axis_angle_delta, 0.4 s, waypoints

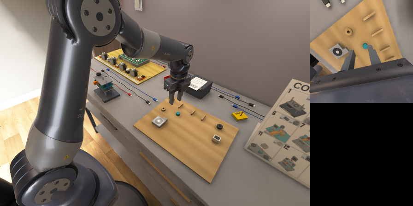R 556 -84 96, 1 0 -100, 94 -35 0, 36. Base. Camera 99 -297 522, 60 44 -67, 59 -81 0

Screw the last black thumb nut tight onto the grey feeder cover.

position: 2.1 -12.2 -2.3; rotation: -0.01 0.01 -1.00 25.1
base: 0.0 0.0 0.0
